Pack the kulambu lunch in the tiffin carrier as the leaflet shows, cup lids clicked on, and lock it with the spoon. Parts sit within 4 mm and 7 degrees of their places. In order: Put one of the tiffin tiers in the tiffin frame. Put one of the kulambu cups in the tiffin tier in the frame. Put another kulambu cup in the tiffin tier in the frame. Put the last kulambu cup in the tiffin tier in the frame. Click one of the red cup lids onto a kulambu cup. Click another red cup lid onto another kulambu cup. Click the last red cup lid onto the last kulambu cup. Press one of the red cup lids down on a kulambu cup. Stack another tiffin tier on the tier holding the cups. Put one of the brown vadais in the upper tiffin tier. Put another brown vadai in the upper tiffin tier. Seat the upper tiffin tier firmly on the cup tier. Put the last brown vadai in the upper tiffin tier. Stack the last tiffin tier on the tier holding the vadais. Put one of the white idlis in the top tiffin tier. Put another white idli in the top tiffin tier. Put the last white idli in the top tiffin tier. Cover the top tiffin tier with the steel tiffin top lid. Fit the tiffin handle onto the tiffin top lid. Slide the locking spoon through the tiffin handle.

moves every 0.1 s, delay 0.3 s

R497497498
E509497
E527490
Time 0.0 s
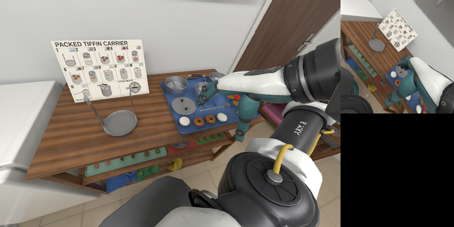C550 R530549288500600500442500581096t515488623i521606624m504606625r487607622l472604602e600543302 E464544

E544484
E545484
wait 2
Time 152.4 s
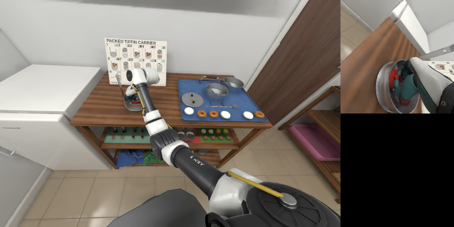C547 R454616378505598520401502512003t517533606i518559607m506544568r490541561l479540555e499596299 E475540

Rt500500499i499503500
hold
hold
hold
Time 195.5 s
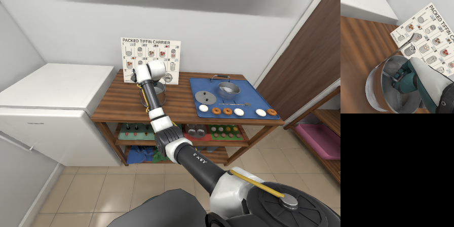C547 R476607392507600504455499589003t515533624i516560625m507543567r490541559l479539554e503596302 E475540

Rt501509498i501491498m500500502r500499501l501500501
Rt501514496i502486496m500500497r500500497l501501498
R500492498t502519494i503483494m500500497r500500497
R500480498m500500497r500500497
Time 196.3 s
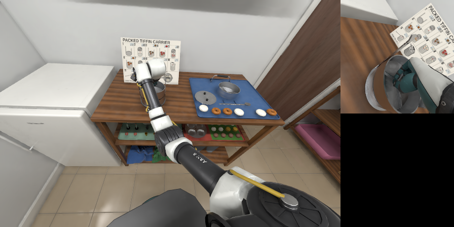C547 R476606391507600504455499590000t516540622i517553623m506544570r490541562l479540556e503595302 E475540

R519446502498497502500t500487501i499513501m500500501r500500501l500500501
R529453504498496502500t500475502i499526502m500500502r500500502l500500502
R540462506498496503500t499476502i499524502
R548473506497496503500i499517501m500500502l500500502
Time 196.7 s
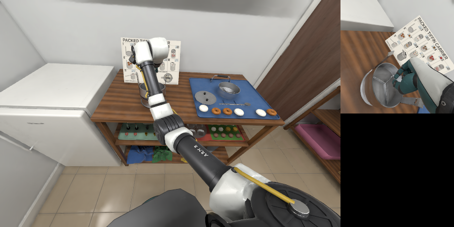C547 R478584391506600504454499589000t516537622i516556623m506544571r490540563l479539557e502583309 E475540

R553484505497495503500t500492500r500500501
R555494503497495503500
R556502501498495503500i500501500
R556508499497495504500t500499500
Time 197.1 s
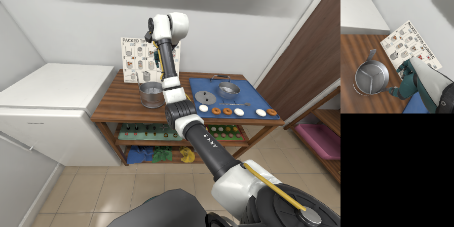C547 R493568394502600500449501586036t515512624i515582625m506543573r490540565l478539559e514574317 E475540

R556511497497494504500
R555514496497494504500
R553517494497494504500
R552518491497495503500
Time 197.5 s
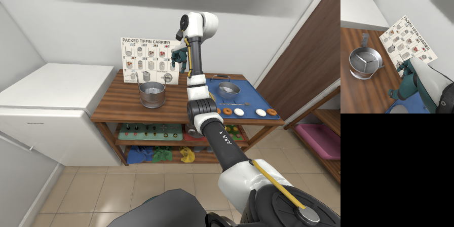C547 R516569395497600496442501582040t515509624i515585625m506543574r490540566l478539559e535575321 E475540

R551519489497495503500
R550520488497495504500
R550522486497494504500
R550523484497494504500
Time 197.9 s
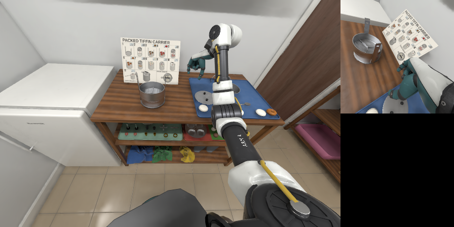C547 R539576392493599492435502576041t515508624i515585625m506543574r490540566l478539559e558578318 E475540

R548523483497495503500
R547523482498496503500
R546524479498496503500
R546524477498496503500
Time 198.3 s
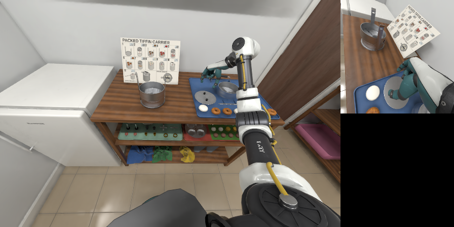C547 R560586387488598486429501571041t515508624i515585625m506543574r490540566l478539559e580578309 E475540

R543523476498496502500
R539521476498497502500
R531518479499498501500
R522513483499499501500
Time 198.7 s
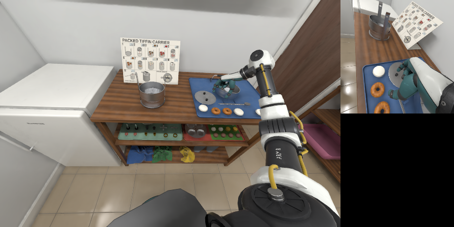C547 R579597379485597482425500566041t515508624i515585625m506543574r490540566l478539559e596574298 E475540

R513508488
R505502493500499500500
R501499496
hold
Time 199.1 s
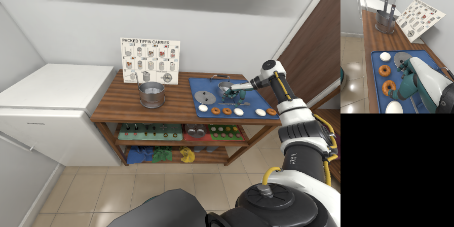C547 R593605371484597480423500564041t515508624i515585625m506543574r490540566l478539559e604568290 E475540

hold
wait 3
R499498496
hold
R499498497
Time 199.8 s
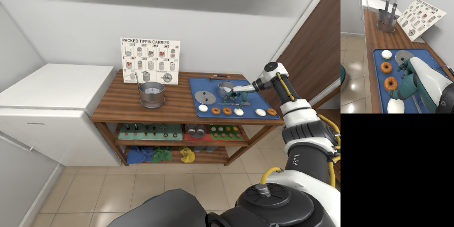C547 R595606370484597480422500563041t515508624i515585625m506543574r490540566l478539559e605567289 E475540

hold
hold
R499507498
R499517498
